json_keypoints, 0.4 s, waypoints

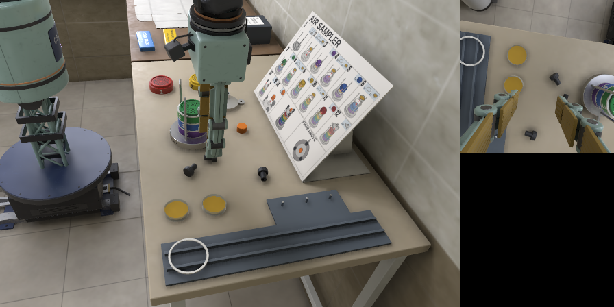R 555 -788 163, -1 5 -100, -1 100 5, 68. Base. Camera 430 -1360 632, 22 72 -66, 97 -23 7
{"arm": {"points": [556.3, -793.5, 282.9, 555.4, -831.9, 161.0, 554.7, -743.9, 165.1]}, "base": [0.0, 0.0, 0.000]}

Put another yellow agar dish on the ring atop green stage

{"arm": {"points": [556.3, -850.3, 203.9, 556.9, -889.9, 82.3, 556.1, -801.9, 85.5]}, "base": [-0.1, -0.1, 0.000]}
